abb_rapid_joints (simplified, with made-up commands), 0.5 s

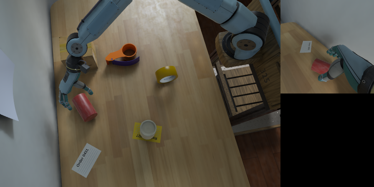R joints 32 62 54 78 -8 32 -19, 958 51 127, -22 43 -88, 90 44 0, 89, tips 15 -5 124, 21 98 125, 4 99 125, -13 99 121, -27 96 107. Torso joints 550. Camera 754 353 1002, -6 -31 -95, -98 18 0
MoveAbsJ [32.2,62.1,53.8,78.4,-8.5,31.9,-19.0], v10, fine, tool0;
g_MoveTo 88.7;
Set_thumb [15.1,-5.3,123.9];
Set_index [21.2,98.3,125.1];
Set_middle [4.4,98.6,125.2];
Set_ring [-12.9,99.2,121.4];
Set_little [-27.2,95.7,106.6];
Set_torso [549.7];

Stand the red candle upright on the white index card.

MoveAbsJ [30.3,61.4,50.4,79.0,-9.9,27.4,-17.4], v50, fine, tool0;
Set_thumb [14.6,-4.9,123.9];
Set_middle [4.4,98.4,125.2];
Set_ring [-12.8,99.3,121.4];
Set_little [-27.8,98.2,105.5];
